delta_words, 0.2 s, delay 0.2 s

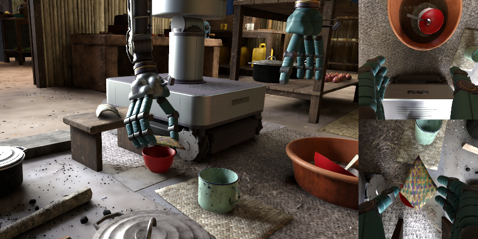R -59 341 1073, 24 91 -34, -66 -11 -75, 127, tips 0 -78 232, 37 72 235, 0 77 234, -37 71 235. L 447 112 1168, 0 100 0, -67 0 -74, 202, tips 0 120 232, 37 -117 234, 0 -117 234, -37 -117 234. Camera 478, 1 25 97, 100 -3 0

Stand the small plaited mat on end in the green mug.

R right 23 up 22 near 36 tipnear 6 ccw 16 tipleft 4 close 4t500502500i500500500m500497500r500500500 L right 0 tipaway 0
